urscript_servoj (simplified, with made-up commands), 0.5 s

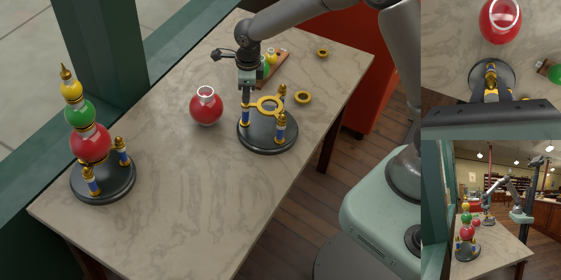R joints -6 31 10 103 -7 47 -24, 538 126 156, 0 0 -100, 69 -72 0, 24. Torso joints 438. Base. Camera -106 814 1085, 49 -41 -77, -67 -74 -3
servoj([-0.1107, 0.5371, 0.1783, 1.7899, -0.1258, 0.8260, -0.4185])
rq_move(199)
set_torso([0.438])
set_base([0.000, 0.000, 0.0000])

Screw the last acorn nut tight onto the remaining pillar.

servoj([-0.1137, 0.5627, 0.1735, 1.8002, -0.1321, 0.7906, -0.4140])
rq_move(255)
